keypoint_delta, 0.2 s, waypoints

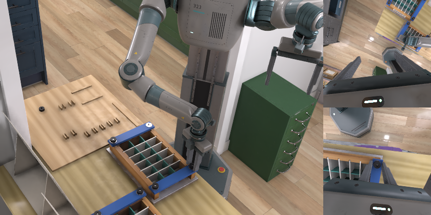R 229 1370 1251, 0 100 0, 60 0 -80, 35. L 489 866 1170, 0 100 0, -96 0 28, 128. Base. Camera 2320, 5 65 76, 100 -7 0

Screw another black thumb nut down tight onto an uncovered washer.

R500500499480500471520500531 L500500500500500500500500500 B500500500
